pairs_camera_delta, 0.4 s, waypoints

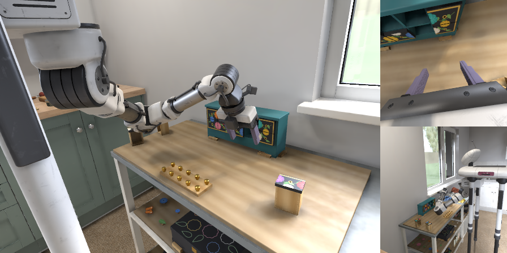R 177 36 699, 38 73 57, 73 15 -67, 76. Base. Camera 427, -8 -93 -36

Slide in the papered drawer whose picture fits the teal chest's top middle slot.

position x=+39 y=+51 z=-137 rotation rx=-20.8 ry=-9.0 rz=+17.8 | base forward=+0 left=+0 turn_left=+0.0
